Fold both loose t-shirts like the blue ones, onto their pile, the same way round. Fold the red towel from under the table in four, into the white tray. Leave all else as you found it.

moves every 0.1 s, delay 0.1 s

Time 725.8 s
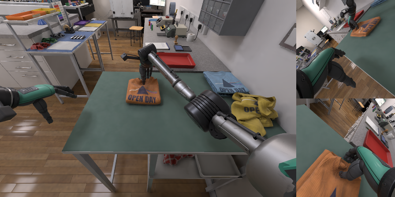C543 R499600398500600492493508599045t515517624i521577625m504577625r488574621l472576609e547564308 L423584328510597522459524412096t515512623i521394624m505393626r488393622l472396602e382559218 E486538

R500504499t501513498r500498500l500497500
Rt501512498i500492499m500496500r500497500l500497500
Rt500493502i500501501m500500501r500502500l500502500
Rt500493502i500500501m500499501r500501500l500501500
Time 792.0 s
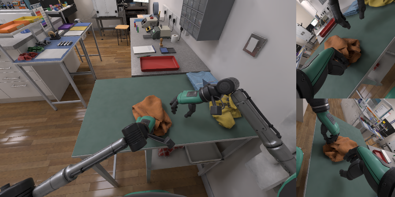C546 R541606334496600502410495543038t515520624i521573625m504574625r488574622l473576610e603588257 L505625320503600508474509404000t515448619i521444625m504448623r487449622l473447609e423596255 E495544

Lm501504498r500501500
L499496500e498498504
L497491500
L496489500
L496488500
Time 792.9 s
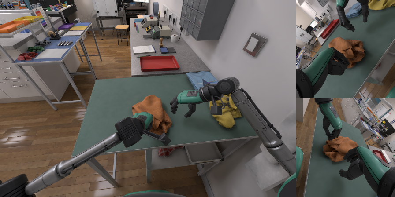C546 R541606334495600502410495543038t515520624i521573625m504574625r488574622l473576610e603588257 L501618320502600508468509406000t515450621i521443626m504448624r487451622l472448609e416592256 E495544

L487490501500508500500t501499500i499509497m500502500l500498500
L487490502500508500500t502489495i499514495m500505498
L492494501t501493497i499511496m500503498
Lt500501500i500507498m500501500
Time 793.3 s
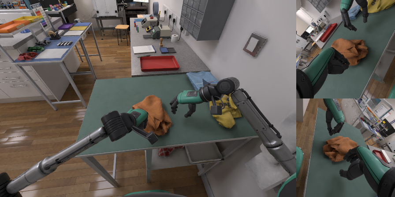C546 R541606334496600502410495543038t515520624i521573625m504574625r488574622l473576610e603588257 L496614321503600508459509409000t515451622i521445627m504449625r487449622l472447609e411589256 E495544

Lt500503501i500505499
Lt500503500m499500500
Lt500503500i499504499
Lm500499500
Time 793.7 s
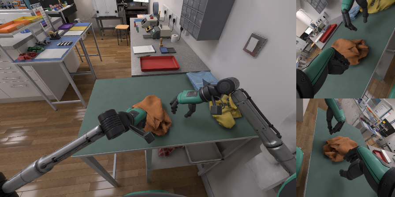C546 R541606334496600502410495543038t515520624i521573625m504574625r488574622l473576610e603588257 L495614321504600508458509410000t515453623i523445627m504450626r487449622l472447609e410588256 E495544

Lt500501500i499504499m500499500
R498501500t500499500i500501500m500501500r500501500l500501500 L495496502500500499500i500502499r500499500
R493505499 L482489506498501496500t500506501i500497500m500495500r500495500l500495500
R489508499500500501500 L472483509497501494500t500514501i500490500m500492501r500490500l500493500
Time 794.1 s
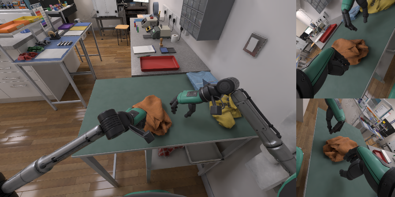C546 R540606334496600502410495543038t515520624i521574625m504574625r488574622l473576610e602588257 L495613321504600508458509410000t514455623i522447626m503450625r487449622l472447609e410588256 E495544

R487509499 L468481510497501493500t500516501i500487500m500489500r501492500l500490500
R487509499501500501500 L467481510496501493500i500493499m500490500r500492500l500494500
R487508499 L468481510496500493500t500505500i500494499r500494500l500493500
R489509499 L469481510497500493500m501497500
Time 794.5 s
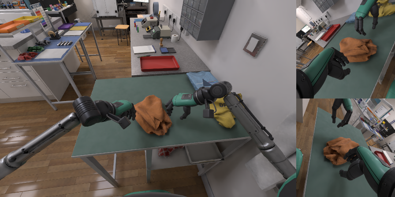C546 R535611334494600503410494543040t515520624i521574626m504575625r488575622l473577610e600590256 L480604326515599502457509410019t514472624i522437626m503437625r488438622l472437609e396578251 E495544

R494509500 L471482511496500491500t501505500i500492500m501494500r500492500l500491500
R496509500 L472482513495500490500t500510501i500490500m500490500r500490500l500490500
R498509500 L472482513495500490500t501508501i499492500m500491500l500491500
R498509500 L472481513495499490500
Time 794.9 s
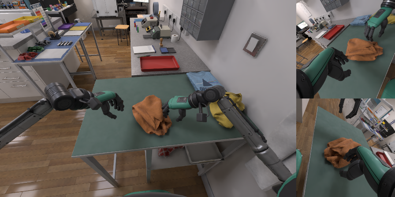C546 R532615334494600503410493543040t515520624i521574626m504575625r488575622l473577610e598592256 L468596331528596496459509409035t515478624i522428626m504429625r487428622l472426610e389571248 E495544

R498509500 L473481513495499489500
R498509500 L477484511496500491500
R499509499 L488492505498500495500
R500510499 L497498501
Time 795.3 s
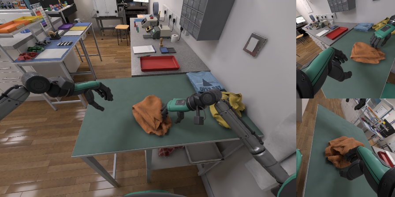C546 R531618334494600503410493543040t515520624i521574626m504575625r488575622l473577610e598592255 L458589335541591491460509409040t515480625i521426626m504425625r487426622l472423610e387568247 E495544

R501510500
R501509500
R500509500
R500508500
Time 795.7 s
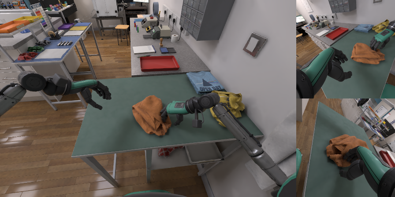C546 R531623334494600503410493543040t515520624i521574626m504575625r488575622l473577610e597593254 L458588335542590491461509408040t515481625i521426626m504425625r487426622l472423610e387568246 E495544

R500504500
hold
Rm500500501
hold
R500502500500500500500
hold
L500501501
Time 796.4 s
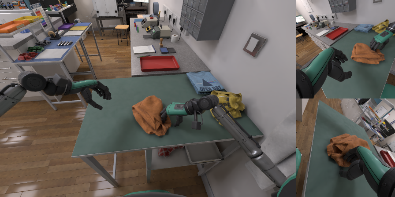C546 R531624334494600503410493542040t515519624i521574625m504574625r488575622l473577610e597593253 L458588335542590491461509408040t515481625i521426626m504425625r487426622l472423610e387568247 E495544

hold
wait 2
Rt501501500i500499500m500499500r500496500l500497500
Rt501505500i500497500m500498500r500493500l500494500
Rt501510499i500495499m500497499r500494500
